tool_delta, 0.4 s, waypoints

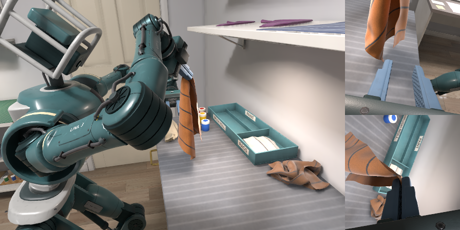R 39 160 703, 48 69 53, 34 -71 62, 2. L -18 349 854, 7 39 -92, -100 0 -8, 31. Base. Camera 498, -3 39 92, 100 7 0

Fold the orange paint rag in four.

R499500500498511489498 L506493519494505503500
